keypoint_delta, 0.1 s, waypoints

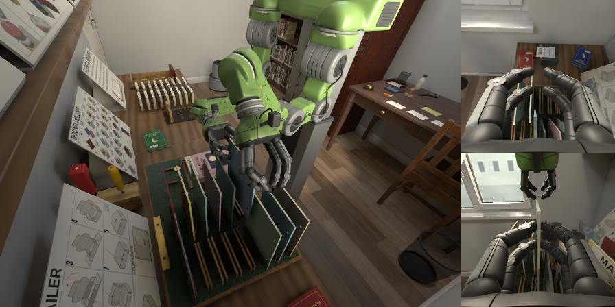R 21 404 468, 42 0 -91, -91 0 -42, 0, tips 19 -6 146, 18 9 145, -18 8 146, -18 -7 146. L 100 339 291, 29 69 -66, -92 0 -40, 13, tips 18 15 147, 18 -14 147, -18 -15 146, -18 15 147. Base. Camera 695, 3 66 75, 100 -5 0

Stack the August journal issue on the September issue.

R456501606495499498494499499t499523486i500468479m500466478r500533478 L477487490495500499504499503t500500500i500500500m500500501r500500500 B500500500
